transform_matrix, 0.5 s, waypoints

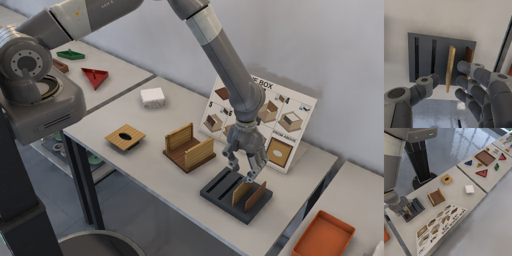R 515 -369 141, 1 -6 -100, 20 -98 6, 30, tips 0 -28 175, 30 26 178, 0 26 178, -30 26 178. Base. Camera -181 -874 974, 53 58 -62, 74 -68 0
matrix: 0.979 0.205 0.008 0.515 0.205 -0.977 -0.061 -0.369 -0.004 0.061 -0.998 0.141; gripper: 0.030; thumb: 0.000 -0.028 0.175; index: 0.030 0.026 0.178; middle: 0.000 0.026 0.178; ring: -0.030 0.026 0.178
base: 0.000 0.000 0.000

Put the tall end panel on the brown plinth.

matrix: 0.992 0.127 0.011 0.514 0.128 -0.989 -0.071 -0.379 0.002 0.072 -0.997 0.123; gripper: 0.031
